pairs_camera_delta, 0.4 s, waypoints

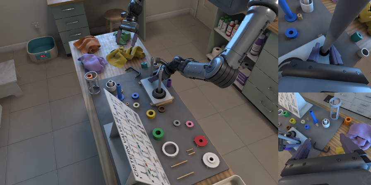R -83 -301 1239, -28 96 5, -91 -29 30, 94. L 75 -90 1248, -67 30 68, 34 -69 64, 33. Base. Camera 1697, -2 -68 -73

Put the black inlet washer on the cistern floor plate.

R: position x=+0 y=+0 z=+0 | L: position x=+0 y=+11 z=+11 rotation rx=+0.0 ry=+0.0 rz=-0.1 grip=-10 | base forward=+0 left=+0 turn_left=+0.0
